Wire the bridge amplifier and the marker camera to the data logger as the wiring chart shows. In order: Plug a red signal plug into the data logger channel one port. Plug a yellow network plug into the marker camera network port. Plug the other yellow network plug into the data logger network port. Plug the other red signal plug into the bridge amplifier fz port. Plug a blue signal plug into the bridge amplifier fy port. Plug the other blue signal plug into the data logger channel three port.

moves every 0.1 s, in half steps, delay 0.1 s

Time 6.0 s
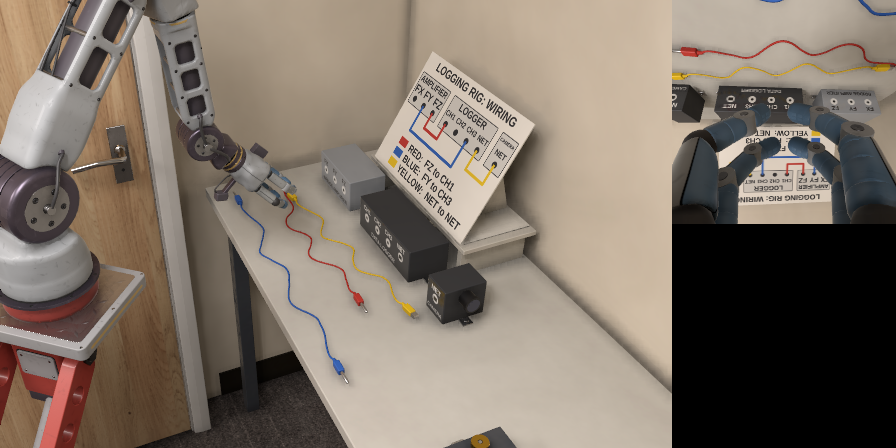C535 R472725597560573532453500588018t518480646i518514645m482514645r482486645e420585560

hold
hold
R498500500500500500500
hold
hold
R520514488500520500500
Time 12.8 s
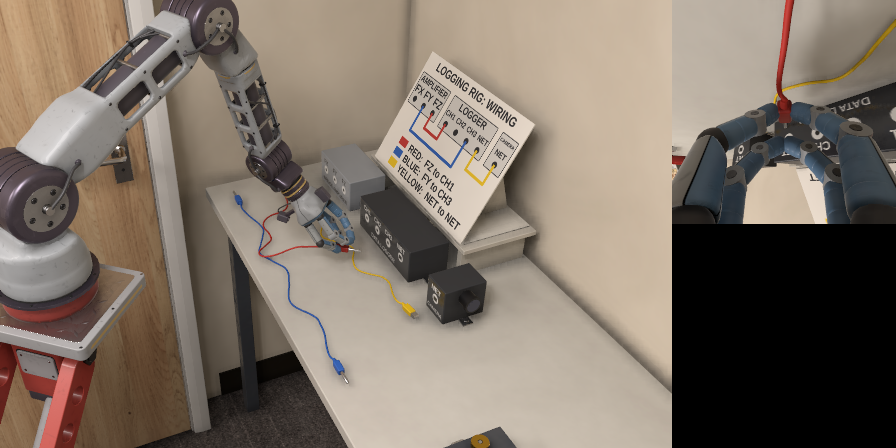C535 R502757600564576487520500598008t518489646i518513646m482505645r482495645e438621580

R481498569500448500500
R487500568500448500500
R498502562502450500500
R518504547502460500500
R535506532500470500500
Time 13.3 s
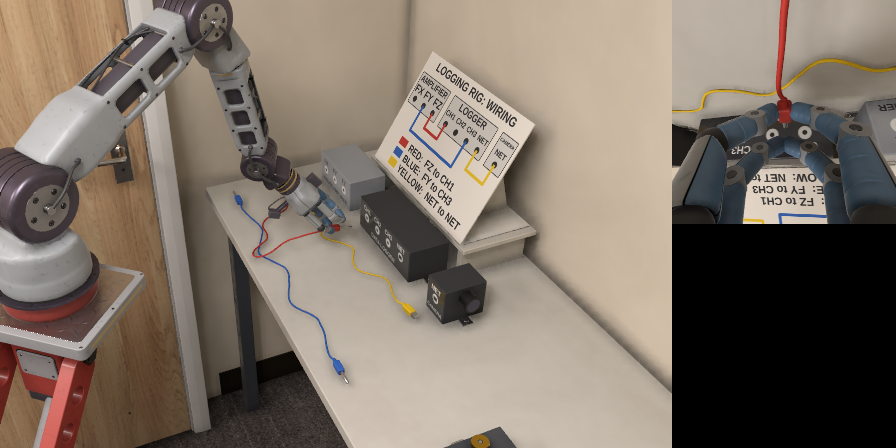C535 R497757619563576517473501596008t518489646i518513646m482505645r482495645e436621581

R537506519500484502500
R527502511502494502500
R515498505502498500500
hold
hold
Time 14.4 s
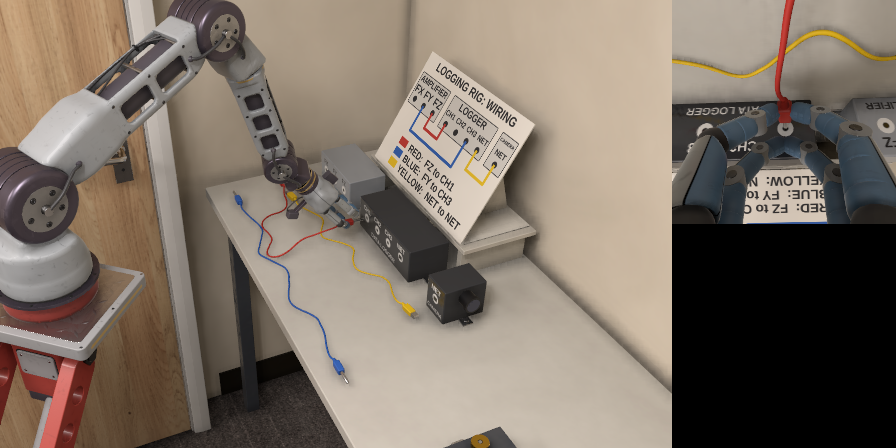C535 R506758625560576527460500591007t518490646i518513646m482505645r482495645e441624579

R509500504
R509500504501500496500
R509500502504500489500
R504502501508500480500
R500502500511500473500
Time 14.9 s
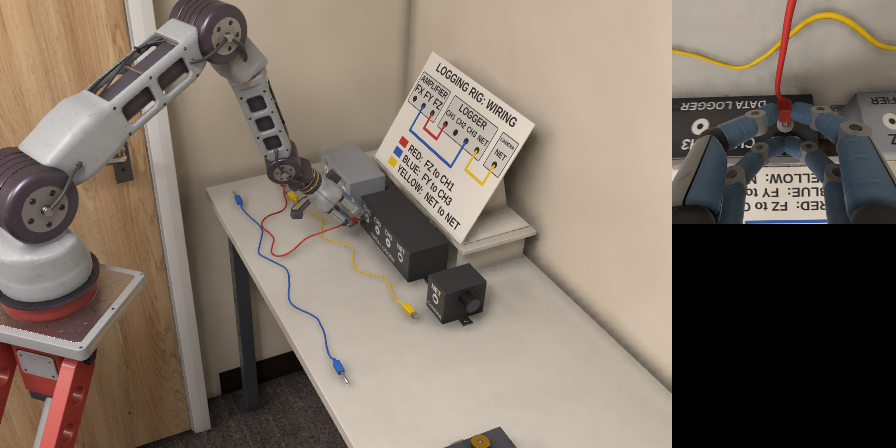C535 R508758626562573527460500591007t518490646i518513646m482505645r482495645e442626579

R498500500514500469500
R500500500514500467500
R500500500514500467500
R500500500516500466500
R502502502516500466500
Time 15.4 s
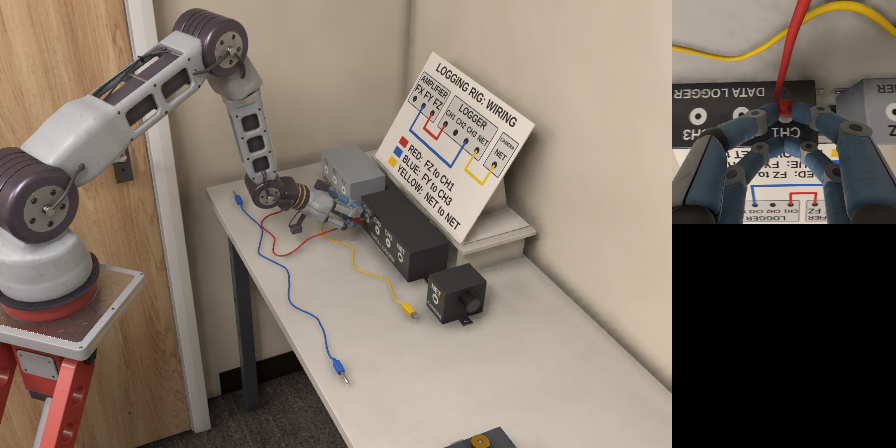C535 R508758626579550535459501591007t518490646i518513646m482505645r482495645e441635584

R504502501514500467500
R507500503511500473500
R509500504
R511500506503500493500
R513498505
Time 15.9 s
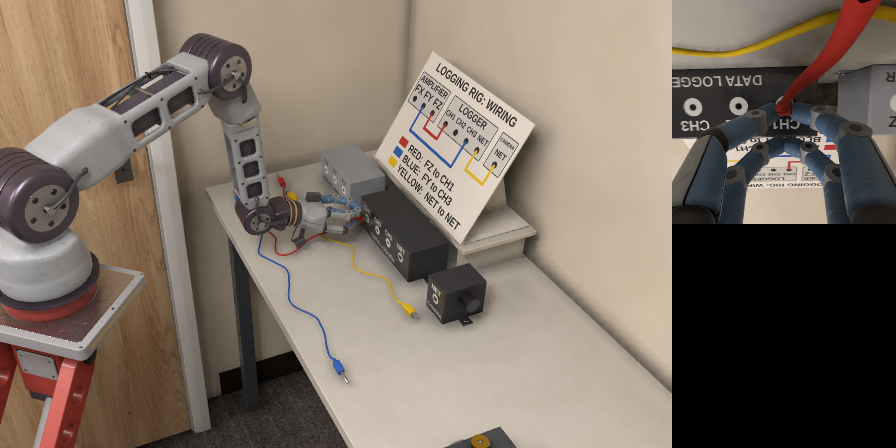C535 R509758627588527539459501591007t518490645i518513645m482505645r482495645e442647587

R518500507
R520498508
R522498510
R520498508
R518500507
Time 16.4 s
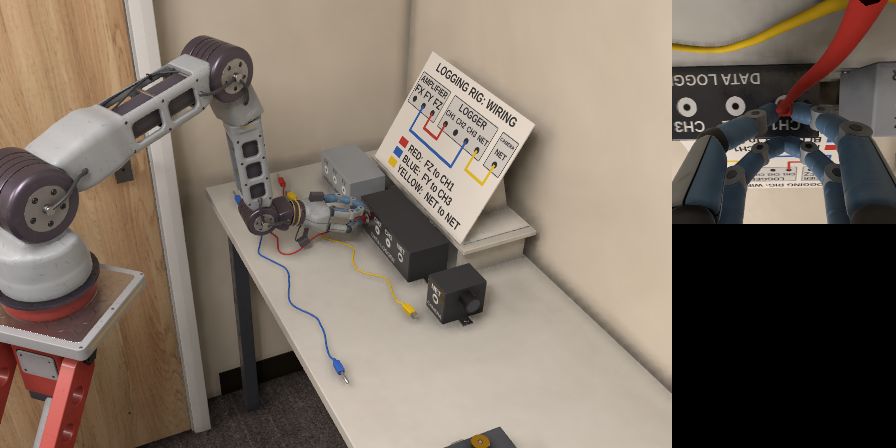C535 R511758628588526539459501591007t518490645i518513645m482505645r482495645e443648587

R518500507
R518498509
R518498509
hold
hold
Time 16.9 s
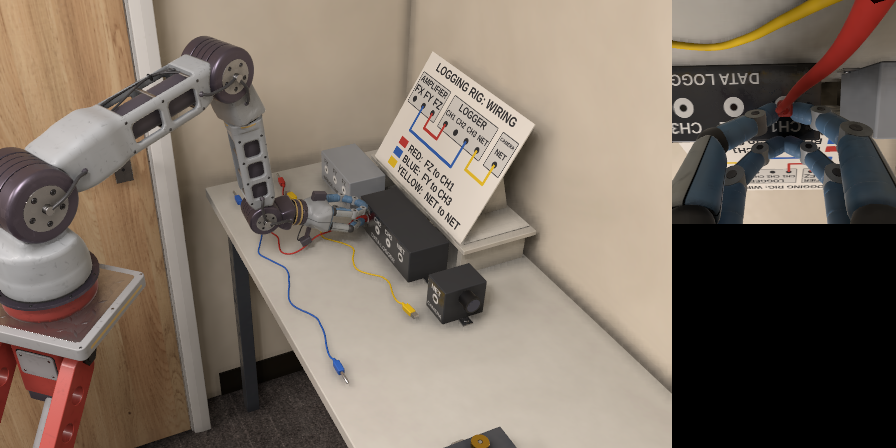C535 R512758628588527539459501591007t518490645i518513645m482505645r482495645e443648587

R509498504
R502498502
R498500498
R493500495
R493500495
hold
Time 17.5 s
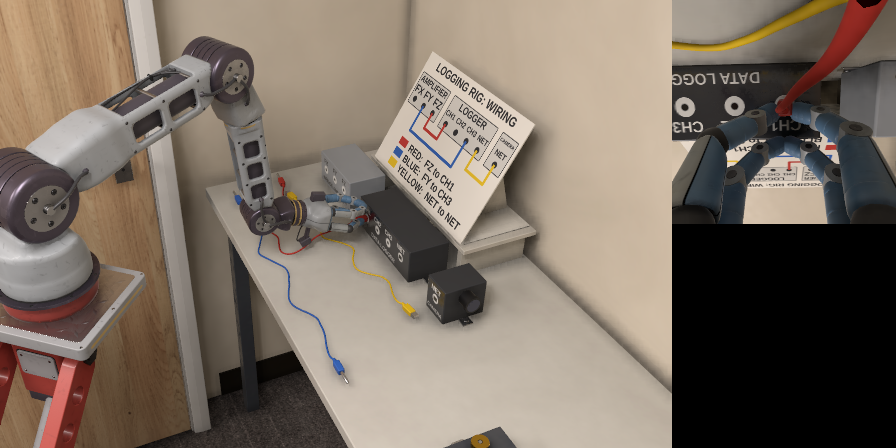C535 R511758628588526539459501591007t518490646i518513646m482505645r482495645e443648587

hold
R498500498t500514494i500480491m500482490r500518490
R502500500t500501500i500499500m500499500r500501500
R502500500t500499500i500501500m500501500r500499500
hold
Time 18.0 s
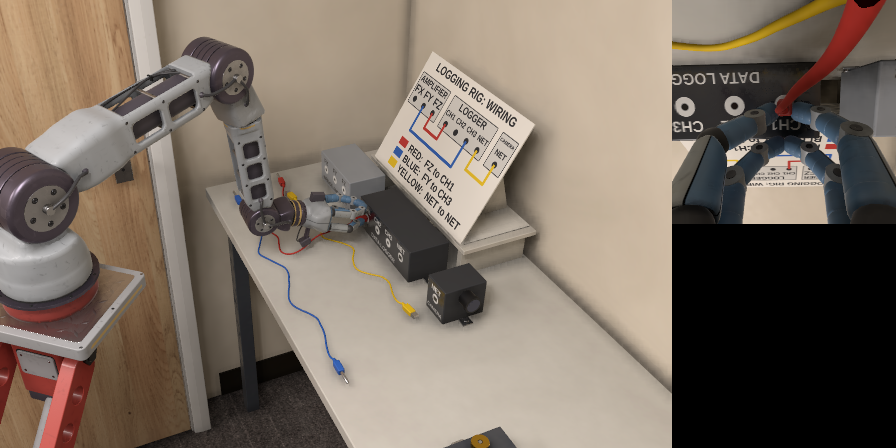C535 R511758628588525539459501591010t518488646i518514646m482506646r482494646e443648587

Rt500500499i500500499m500500499r500500499
Rt500500499i500500499m500500499r500500499
Rt500496500i500504500m500504500r500496500
Rt500491500i500509500m500511501r500489501
Rm500512501r500488501
Rt500496501i500504501m500509501r500491501
R500496500500502502500t500500501i500499501
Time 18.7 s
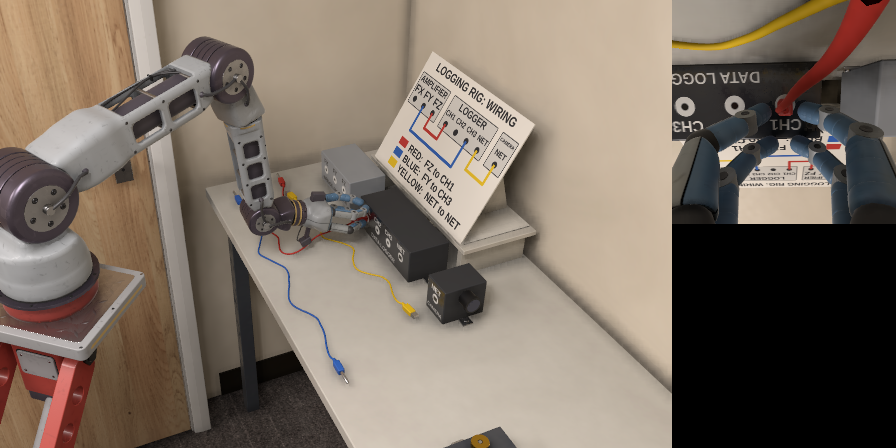C535 R512758628588525539459501591027t518480646i518522646m482516646r482484646e443648587

R495470495497514507500
R491446486496524511500i500497500
R500450459497532515500r500499500
R517470433497538517500i500499500
R530486418497538515500
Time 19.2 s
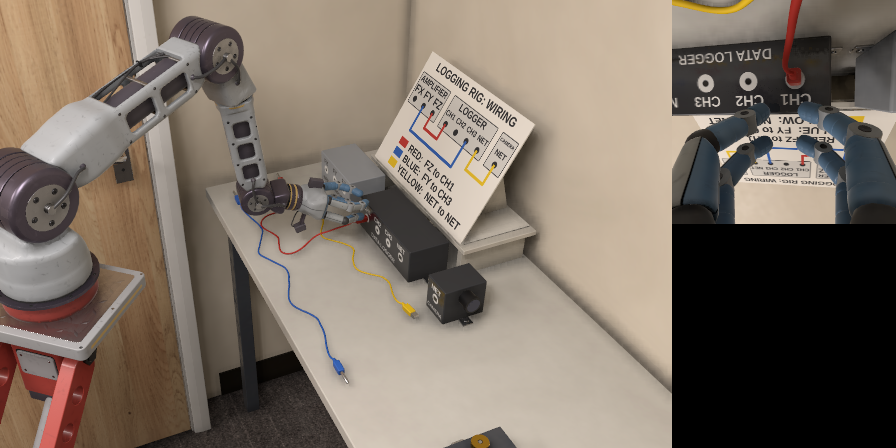C535 R511750623591533525474500596025t518480647i518521647m482520646r482480646e438637587

R536496413499536515500
R537500411499534516500
R537500411501534516500
R539502412501534514500
R539500412501534514500
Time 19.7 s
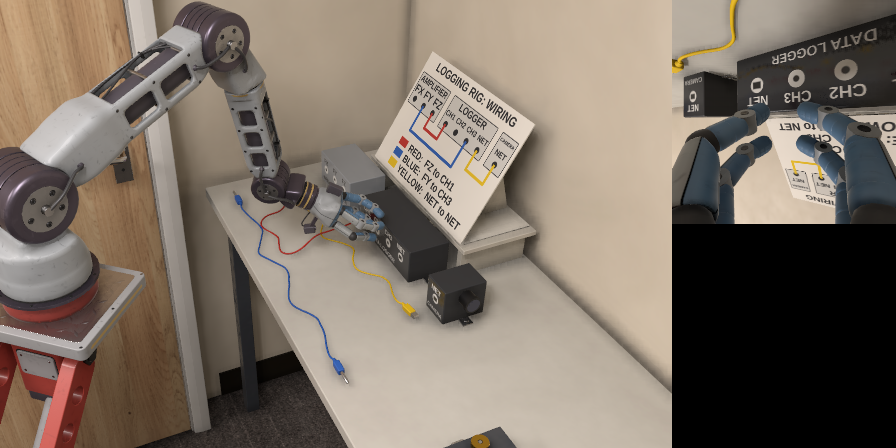C535 R520748599589546495506499600025t518480647i518521647m482520646r482479646e444629579

R537500411503534516500
R537500411505536515500
R537502411505534513500
R536502413505534513500
R533510420505534513500
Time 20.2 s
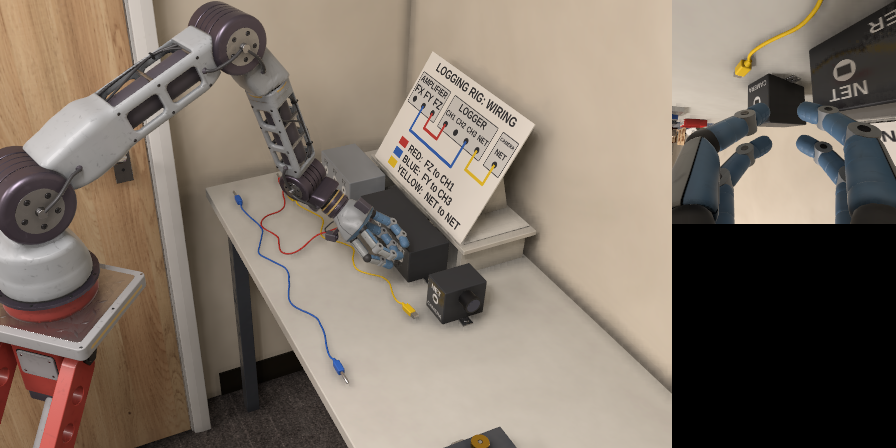C535 R531749574576558470537499593025t518480647i518521647m482520646r482479646e452626568

R530522435507530513500
R518538460506526511500
R509546482504520507500
R501534496501510504500
hold
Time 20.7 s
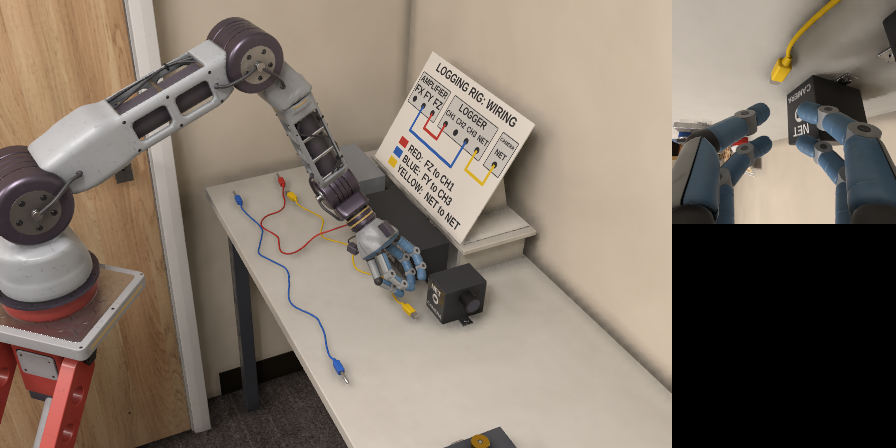C535 R536757559559567455560500580025t518480647i518521647m482520646r482479646e460632562

hold
hold
R504518501502502502500
R506538501505504503500
R506540499505502503500
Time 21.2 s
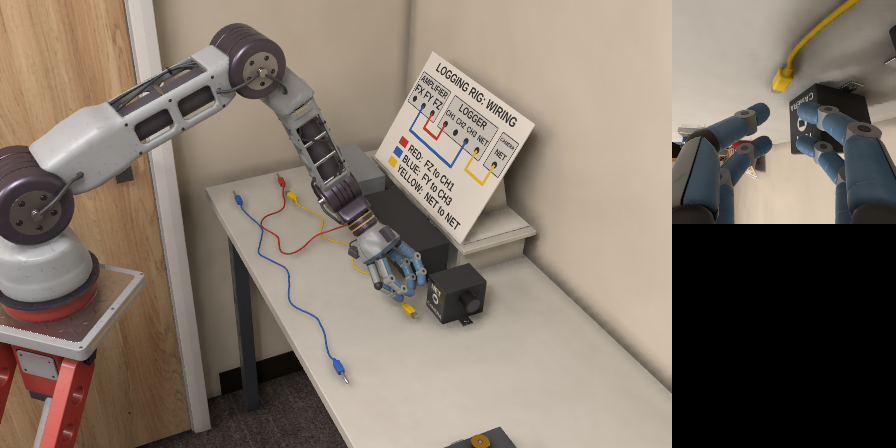C535 R536759559558568454562500579025t518480647i518521647m482520646r482479646e461634562

R502530500
R502524500500500502500
R500520500
R500510500
hold
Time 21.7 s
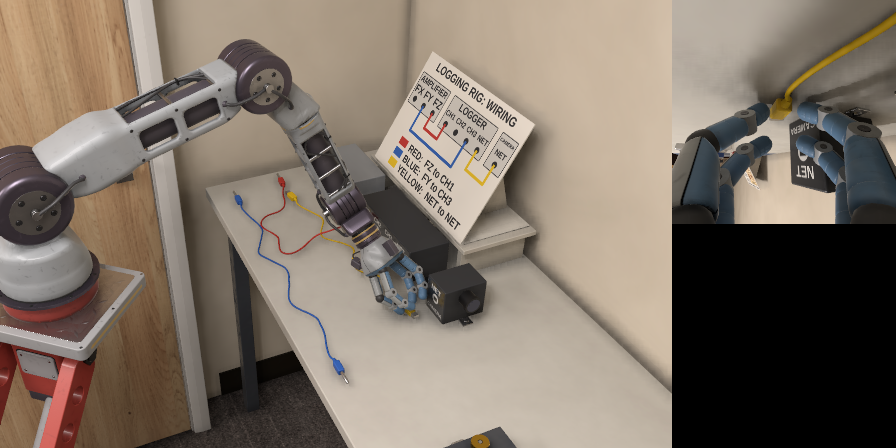C535 R537768559556570455563500578025t518480647i518521647m482520646r482479646e463641562

hold
R502500498
R504498497t500502500i500498500m500499500r500501500
R504498497t500506500i500495500m500496500r500504500
Ri500495500
R502500498t500506500i500495500m500496500r500504500
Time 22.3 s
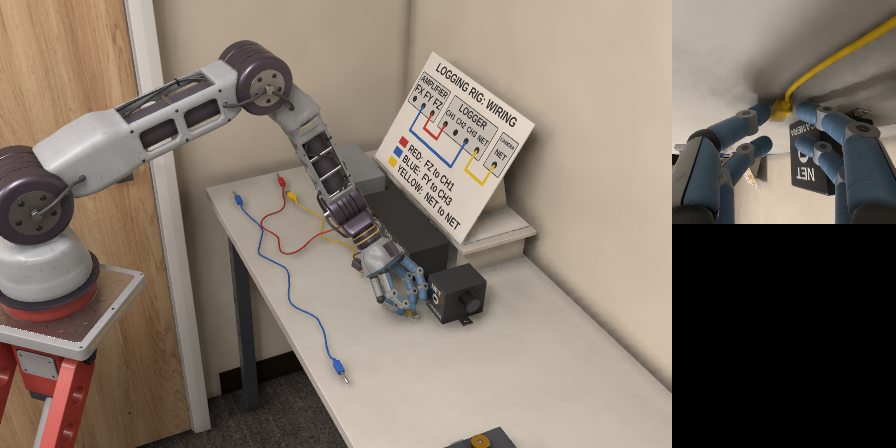C535 R537768559556570455562500578021t518482647i518519647m482519646r482481646e463641562

Rt500506500i500495500m500496500r500505500
Rt500500499i500500499m500496500
Ri500500499m500496500r500505500
Rm500496500r500505500
Rm500496500r500505500
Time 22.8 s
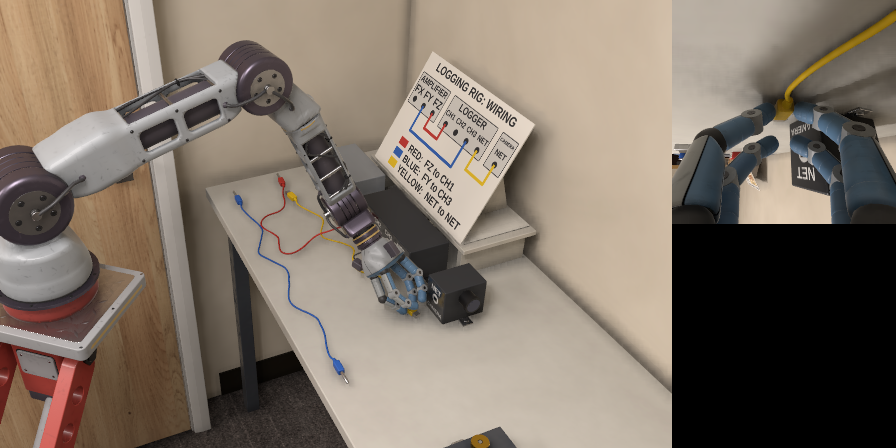C535 R538768559556570455562500578016t518485647i518517647m482513646r482487646e463641562

Rm500495500r500505500
Rm500495500r500505500
Rm500495500r500505500
Rt500504499i500494498m500495498r500506498
Rt500512495i500482493m500484491r500516491
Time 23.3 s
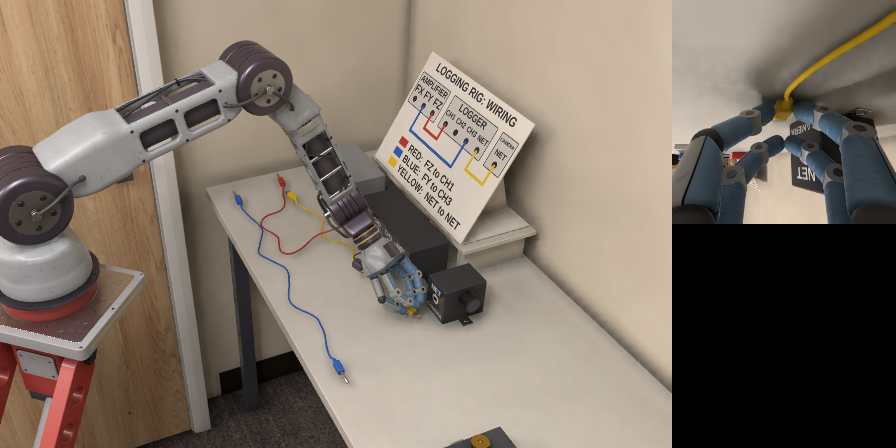C535 R538768559556570455562500578016t518485646i518517647m482507647r482493647e463641562

Rt500519491i500473487m500475484r500525484
Rt500520490i500473486m500473483r500527482
Ri500474487m500474484r500526484
Rt500519491
R494492491
